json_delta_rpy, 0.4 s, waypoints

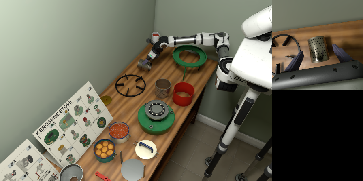R 833 -185 900, 53 6 -85, 12 -99 0, 92. Base. Camera 179 1006 2042, 36 -57 -74, -85 -53 -1

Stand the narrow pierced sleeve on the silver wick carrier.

{"arm": {"position": {"x": 1.3, "y": 3.1, "z": -60.5}}}
